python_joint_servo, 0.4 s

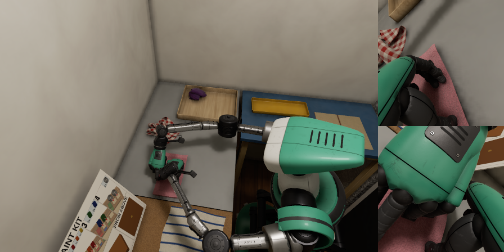R joints 101 13 -71 40 106 -80 -66, 679 -39 820, 0 0 -100, 0 100 0, 54, tips 15 12 124, 24 81 125, 6 81 125, -10 40 66, -22 40 59. L joints 98 21 -75 74 101 -70 -41, 593 -38 820, 0 0 -100, -2 100 0, 54, tips 15 -12 124, 24 -81 125, 6 -81 125, -10 -40 66, -21 -39 59. Torso joints 115. Base. Camera 415 575 1861, 14 -67 -73, -98 -20 0
right.servo_j([1.771, 0.220, -1.247, 0.698, 1.853, -1.402, -1.148])
right.gripper.move(0.054)
right.move_thumb(0.015, 0.012, 0.124)
right.move_index(0.024, 0.081, 0.125)
right.move_middle(0.006, 0.081, 0.125)
right.move_ring(-0.010, 0.040, 0.066)
right.move_little(-0.022, 0.040, 0.059)
left.servo_j([1.711, 0.366, -1.302, 1.284, 1.770, -1.217, -0.718])
left.gripper.move(0.054)
left.move_thumb(0.015, -0.012, 0.124)
left.move_index(0.024, -0.081, 0.125)
left.move_middle(0.006, -0.081, 0.125)
left.move_ring(-0.010, -0.040, 0.066)
left.move_little(-0.021, -0.039, 0.059)
torso.move(0.115)
base.move(0.000, 0.000, 0.000)

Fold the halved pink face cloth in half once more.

right.servo_j([1.765, 0.214, -1.248, 0.687, 1.850, -1.398, -1.156])
right.gripper.move(0.043)
right.move_thumb(0.015, 0.017, 0.124)
right.move_index(0.024, 0.076, 0.125)
right.move_middle(0.006, 0.075, 0.125)
right.move_ring(-0.010, 0.040, 0.065)
right.move_little(-0.021, 0.040, 0.059)
left.servo_j([1.703, 0.361, -1.302, 1.272, 1.773, -1.217, -0.725])
left.gripper.move(0.033)
left.move_thumb(0.015, -0.017, 0.124)
left.move_index(0.024, -0.075, 0.125)
left.move_middle(0.006, -0.075, 0.125)
